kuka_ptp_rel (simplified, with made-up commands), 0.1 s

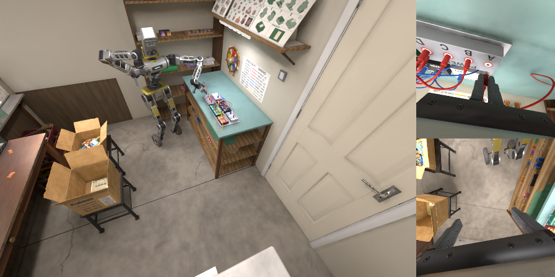R joints -15 135 39 98 -45 97 -147, 371 -283 1219, 0 0 -100, 0 100 0, 110. L joints 86 54 -111 112 -133 96 -48, 442 358 888, 25 61 -75, -92 39 0, 11. Torso joints 417. Base. Camera 1604 -788 1882, -47 49 -73, 70 71 2

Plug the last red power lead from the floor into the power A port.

L: PTP_REL {A1 -0.24, A2 -0.12, A3 -0.09, A4 -0.23, A5 -0.17, A6 -0.22, A7 0.11}
L: GRIP(0.0)
